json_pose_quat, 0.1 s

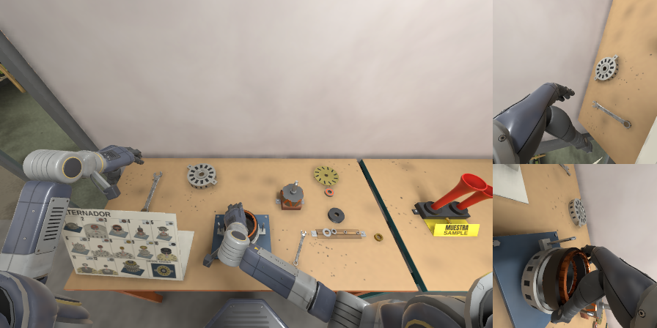R 406 17 101, 21 -40 -89, 87 49 -1, 96, tips 24 -22 118, 22 116 117, 5 114 120, -13 109 119, -28 110 98. L 495 390 310, 20 36 -91, -87 50 0, 96, tips 15 12 123, 21 -106 124, 4 -106 125, -13 -107 122, -28 -104 102. Base. Head 0 50. Camera 112 2 812, 64 0 -77, 0 -100 0
{"right": {"position": [0.406, 0.017, 0.101], "rotation": [0.200, 0.489, 0.840, -0.124], "gripper": 0.096, "thumb": [0.024, -0.022, 0.118], "index": [0.022, 0.116, 0.117], "middle": [0.005, 0.114, 0.120], "ring": [-0.013, 0.109, 0.119], "little": [-0.028, 0.110, 0.098]}, "left": {"position": [0.495, 0.390, 0.310], "rotation": [0.180, -0.490, 0.846, 0.106], "gripper": 0.096, "thumb": [0.015, 0.012, 0.123], "index": [0.021, -0.106, 0.124], "middle": [0.004, -0.106, 0.125], "ring": [-0.013, -0.107, 0.122], "little": [-0.028, -0.104, 0.102]}, "base": [0.000, 0.000, 0.000], "head": [0.001, 0.872]}

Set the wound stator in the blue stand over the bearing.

{"right": {"position": [0.404, 0.018, 0.096], "rotation": [0.201, 0.488, 0.839, -0.128], "thumb": [0.018, 0.008, 0.126], "index": [0.021, 0.097, 0.123], "middle": [0.004, 0.105, 0.121], "ring": [-0.013, 0.108, 0.120]}, "left": {"position": [0.494, 0.390, 0.311], "rotation": [0.181, -0.490, 0.846, 0.106]}}
